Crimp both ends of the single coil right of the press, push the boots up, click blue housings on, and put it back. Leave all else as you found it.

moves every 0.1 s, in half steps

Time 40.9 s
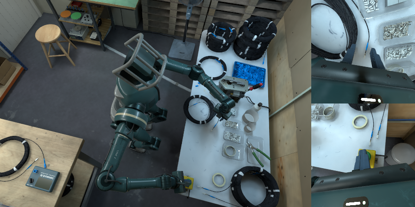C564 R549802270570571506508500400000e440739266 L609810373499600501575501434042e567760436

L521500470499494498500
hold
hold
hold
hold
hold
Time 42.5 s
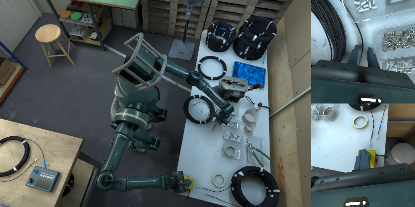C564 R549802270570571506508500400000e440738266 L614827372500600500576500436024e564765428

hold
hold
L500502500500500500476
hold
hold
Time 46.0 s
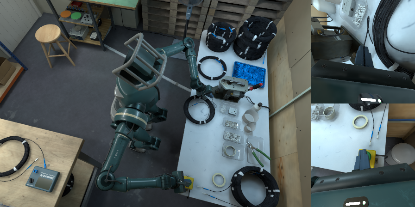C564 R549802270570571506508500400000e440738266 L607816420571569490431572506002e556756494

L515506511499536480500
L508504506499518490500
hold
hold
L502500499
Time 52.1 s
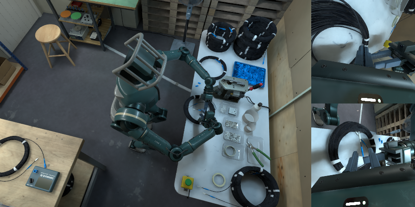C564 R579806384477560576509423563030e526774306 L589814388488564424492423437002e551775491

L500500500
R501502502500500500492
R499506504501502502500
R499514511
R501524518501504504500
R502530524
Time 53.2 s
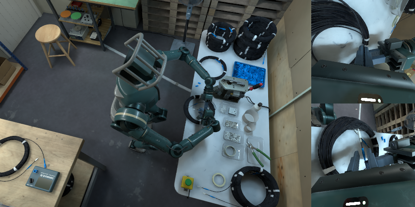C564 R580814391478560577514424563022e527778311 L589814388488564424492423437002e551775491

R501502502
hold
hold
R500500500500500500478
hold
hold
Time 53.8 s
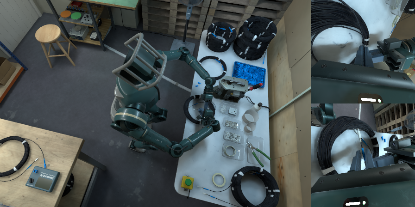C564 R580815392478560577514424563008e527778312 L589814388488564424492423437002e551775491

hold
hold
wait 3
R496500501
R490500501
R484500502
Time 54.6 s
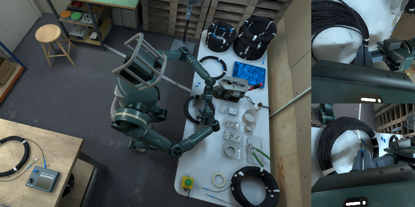C564 R579815392478560577513424563005e527779311 L589814388488564424492423437002e551775491

R480500503
R476498504
R476498504
R482498503
R490500503
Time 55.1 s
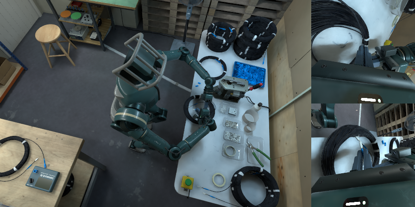C564 R574814393478560577513424563005e524780307 L589814388488564424492423437002e551775491

R494500502
hold
hold
hold
R496500501502498501507 L504500501500500500524
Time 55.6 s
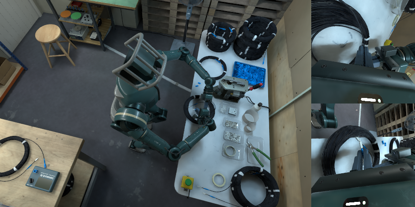C564 R573814393478560577514424563005e524780307 L588814388488564424492423437003e551775491

hold
R500500500500500500500
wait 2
R500500500
hold
L498498501
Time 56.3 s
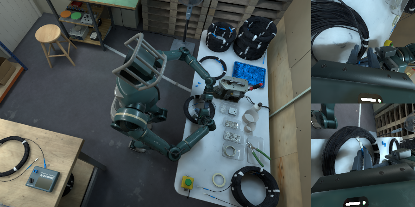C564 R573814393478559577514423563005e524780307 L589814388488564424492423437026e551775490

L500488508
L503474518
L503466528506496498500
L499466537514490498500
L492476541531482498500
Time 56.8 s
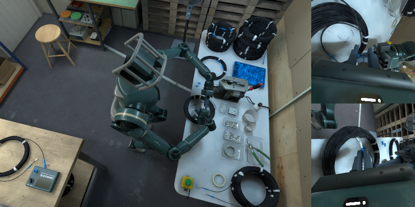C564 R573814393478559577514423563005e524780307 L589807395492569428495428431026e550771495

L486492541548472500500
L482506540558464501500
L480512542563460504500
L480514542564458508500
L480514540561460513500
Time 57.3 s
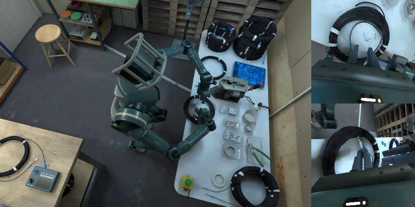C564 R573814393478559577514423563005e524780307 L584809406506597476525475406026e556761492

L480510534553466513500e536480447
L486506524538476511500e526484458
L491504513523486508500
hold
L498500501
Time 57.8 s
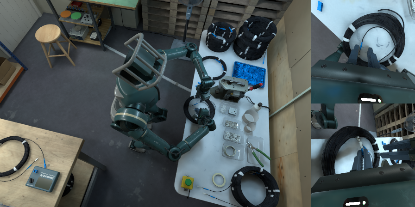C564 R573814393478559577514423563005e524780307 L581810411500600501540500409026e562758483

hold
L500500500
L502508499500500500497
L505524503
L507544504498502501500
L510562506
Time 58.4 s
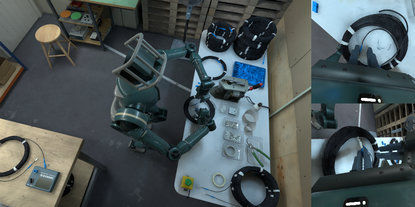C564 R573814393478559577514423563005e524780307 L582816412500600500540500408023e561760483

L506568507
L503558503
L502540499
L502524499
L500512500
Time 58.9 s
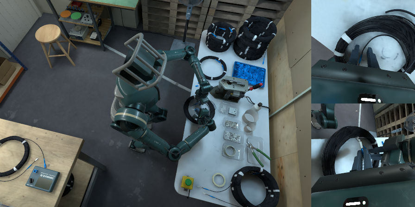C564 R573814393478559577514423563005e524780307 L583828412500600500540500408023e560766483

hold
hold
L498502501500502500477
hold
hold
L501502496
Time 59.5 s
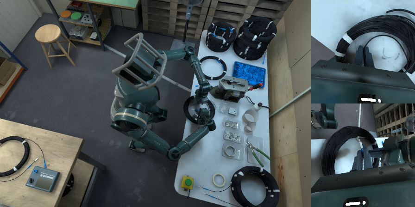C564 R573814393478559577514423563005e524780307 L583828413500600500539500408003e559766483

hold
hold
hold
hold
L504498499
L507490502
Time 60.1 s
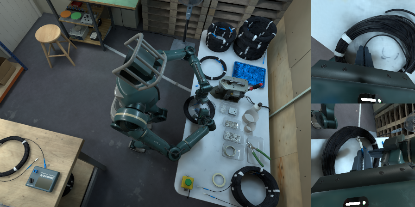C564 R573814393478559577514423563005e524780307 L583828412500600500539500408002e560766483

L510472506
L508458506498502501500
L505454503489508499500e495476522
L502456501478514495500
L498470499461526494500
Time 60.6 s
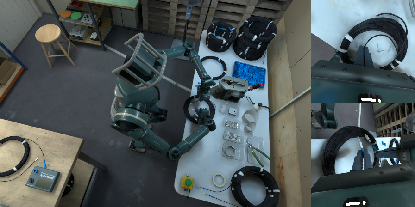C564 R573814393478559577514423563005e524780307 L585817413502599488531488406002e558761488

R501502502498502501500 L493484496447536493500
R503506505494506502500 L488494495439542495500
R506508509492508500500 L488494495435544498500
R508512514485512500500 L491494496435542505500
R511516518482516501500 L493494498440538507500
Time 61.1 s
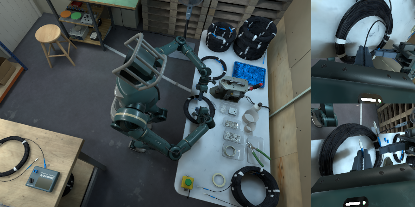C564 R574817395483566574519429568005e525779308 L582815412488577437498437423002e544764505

R513518517482520501500 L495496497454528506500
R513518517482520501500 L495496497470518504500
R510518516481518499500 L497496497486510502500
R510516516483516498500
R507512511488512501500
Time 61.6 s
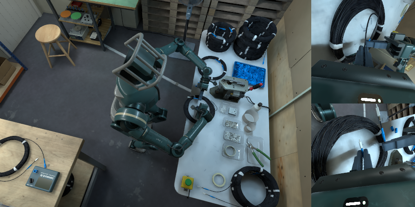C564 R577821400494576564529440574005e528776310 L582814412478563426491423437002e542768505

R506508507492508500500
hold
R500500500498502501500
R500500500
hold
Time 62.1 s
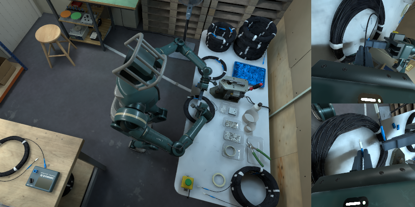C564 R578822400496579562533443575005e529775312 L582814412478564426491423437002e542768505

R498500501500500500521
hold
hold
hold
hold
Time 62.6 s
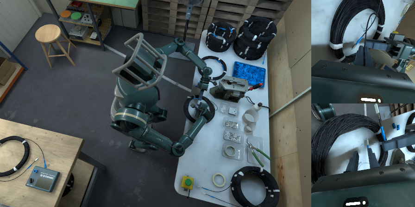C564 R578822401496579562533443575026e529775311 L582814412478564426491423437002e542768505

hold
hold
R501498498
R500492494500498500500
R497474490504494499500
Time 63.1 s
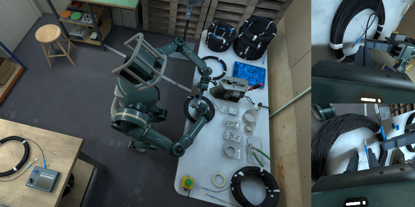C564 R578820400496579562532443575026e529775311 L582814412478564426491423437002e542768505

R493458496510488499500
R485446521522474498500
R476442543534462495500
R475452548532464496500
R482468536524472498500
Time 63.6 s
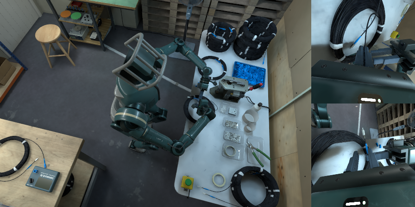C564 R573807407480563575512426566026e529776313 L582814412478564426491423437002e542768505

R491484521513484501500
hold
hold
R500500500
hold
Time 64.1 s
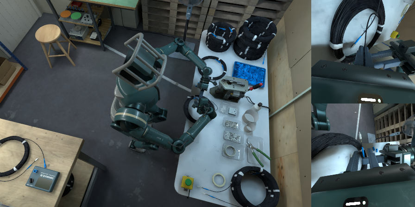C564 R572806409476561576509424564026e530777316 L582814412478564426491423437002e542768505

hold
R500498500512502499497 L498496501
R500498500526504495500 L498488501
R500498500542504493497 L500478500
R499496504552504493500 L500474500
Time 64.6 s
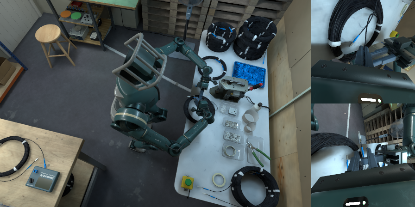C564 R572805409479547586508413549022e526783315 L581812412478564426491423436002e542767506

R503502512542506495500 L500476500
R504506522526504497500 L500482500
R504506530512500499500 L500492500
R504508532
R505506526
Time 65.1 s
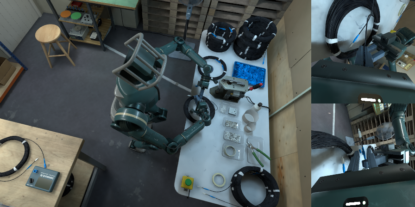C564 R573807415482527595507404528022e521792320 L581808412478564426491423437002e542766506

R504506515
R502504506
hold
hold
hold
R500500500500500500478
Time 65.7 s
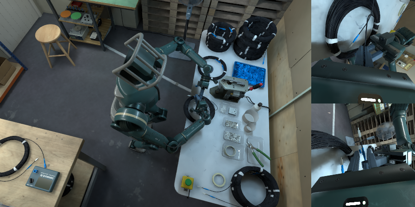C564 R573807417482527595507404529021e522792322 L581808412478564426491423437002e542766506

hold
hold
hold
hold
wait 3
R496500501
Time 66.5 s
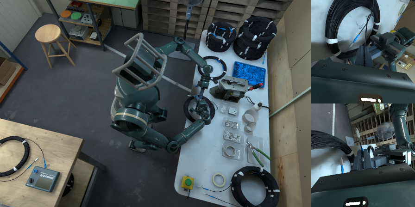C564 R573807417482527595507404528005e522792322 L581808412478564426491423437002e542766506

R492500502
R484500502
R478500504
R474500505
R476500504
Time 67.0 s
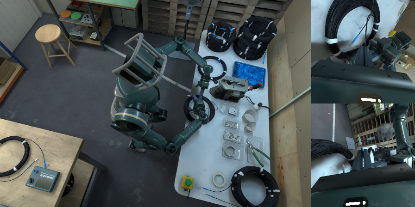C564 R568807418482527595507404529005e520794319 L581808412478564426491423437002e542766506

R482500503
R488500501
hold
L502500501500500500500
hold
hold
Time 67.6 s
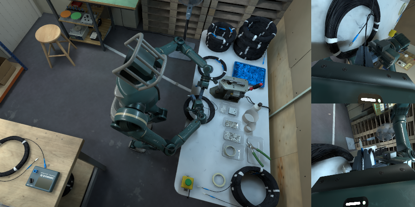C564 R567807418482527595507404528005e518794318 L581808412477563426491423437002e542766506

R496500501500500500507 L504498501500500500524
hold
hold
hold
hold
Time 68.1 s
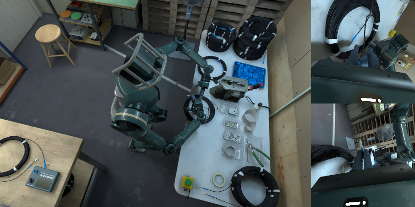C564 R566807418482527595507404528005e518795318 L582808412477563426491423437026e542766506

hold
hold
L501496502
L503484512
L507466527502498499500
L510466545512494497500
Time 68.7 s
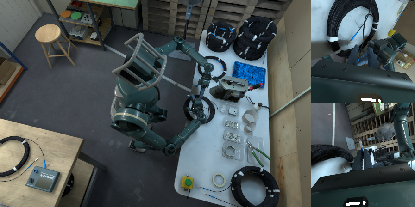C564 R566807418482527595507404528005e518795318 L582805414478564426492423436026e541764508

L508480562529488492500
L504504578549480489500
L501526591567474487500
L501540599576468490500
L501542599577466494500e508482498
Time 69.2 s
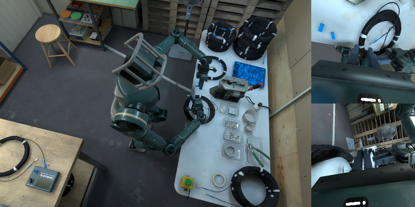C564 R566807418482527595507404528005e518795318 L583807436496592462502462407026e537755514

L500534585567470497500
L499524560549480498500
L499514535529488501500
L500506515513494501500
L501502504
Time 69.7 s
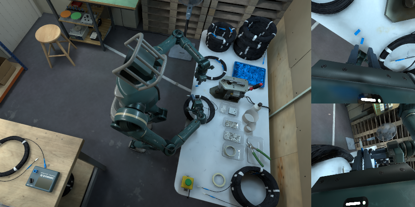C564 R566807418482527595507404528005e518795318 L583812450501600500519500402026e539755512

hold
hold
hold
L502514499501502502497
L504528501501504502500
L505544503500506500500
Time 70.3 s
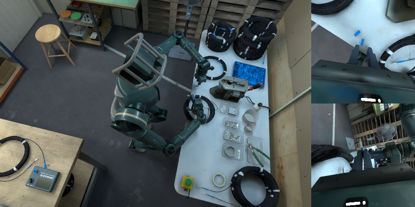C564 R566807418482527595507404528005e518795318 L583815450500600500518500402023e540756511

L507552504500508500500
L505550503
L504540501
L500528500
L500518500
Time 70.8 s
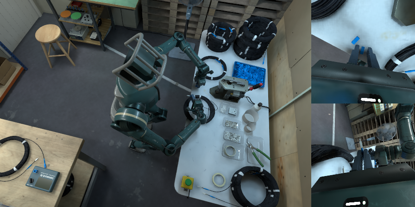C564 R566807418482527595507404528005e518795318 L585827451500600500514500401023e540759510

L500508500
hold
hold
L500500500500500500477
hold
hold
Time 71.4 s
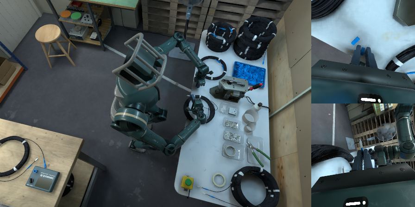C564 R566807418482527595507404528005e518795318 L584828451500600501514501401010e540760510

hold
hold
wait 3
L500490500
L500476500500502500500
L496460501500514500500
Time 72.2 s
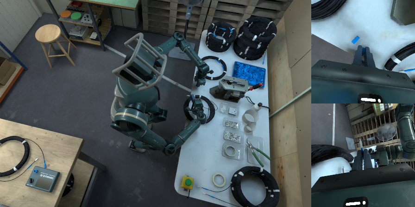C564 R566807418482527595507404528005e518795318 L585825451500600500513500401008e540759510

L490452501500528500500
L482456503500554500500
L474466505500578500500
L469472506501590502500
L469472506502596499500e485476514
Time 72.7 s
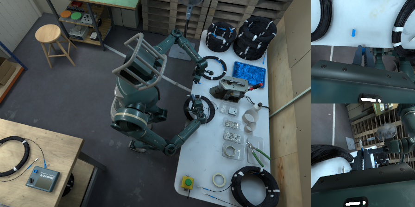C564 R566807418482527595507404528005e518795318 L578814452500600500451500413008e537755514

L468474504502598499500e485476514
L468474504500598500500e483484513
L469474506501598502500
L469474506502600499500
L468476502502600499500
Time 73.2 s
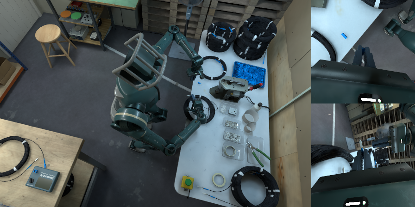C564 R566807418482527595507404528005e518795318 L571808453500600500403500477008e532750517

L467478498500600500500
L466484490499598498500
L464490482498598494500
L464496474498598492500
L465500468496596493500
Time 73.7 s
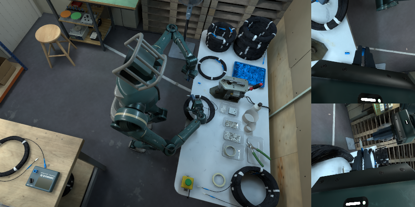C564 R566807418482527595507404528005e518795318 L560804449503600497429504570008e529749519

L464502464495596495500
L462502465493596498500
L464502458487590499500
L465502447483582498500e514504490
L471506435480564501500e526510483
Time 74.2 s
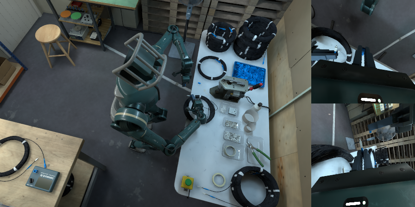C564 R566807418482527595507404528005e518795318 L551804437499599484502516599008e531750518

L478508425478546504500e539518473
L487508427485526504500e549522465
L493506436492512502500
L500504454
L501504471
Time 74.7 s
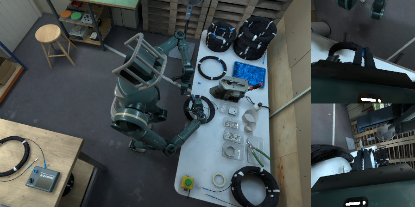C564 R566807418482527595507404528005e518795318 L549806421493597476519525595008e543755509

L500502485
hold
hold
hold
R500500500500500500490
hold
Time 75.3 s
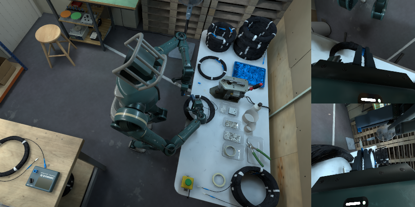C564 R566807418482527595507404528005e518795318 L549806419493597476518525595008e544756507

hold
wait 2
L510504497498496501500
L519506495497492503500
L519506495
L515502496499498502500
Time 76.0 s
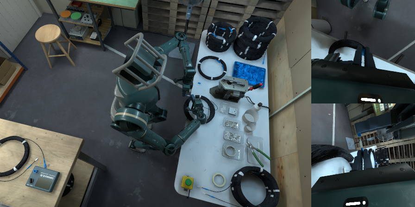C564 R566807418482527595507404528005e518795318 L551807419493596474515526595008e544757507

L512500497500496508500
L509496496502492514500
L507494496504490515500
L505494495504492515500
L505496497503494510500
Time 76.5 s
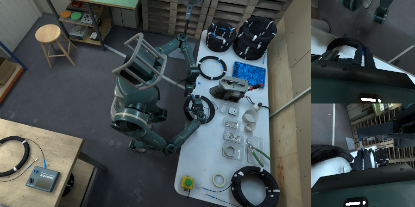C564 R566807418482527595507404528005e518795318 L554807418483595475506526596008e547757504

L506500498
L504504501
L502506506
R498500501500498500500 L502508508
L500508508
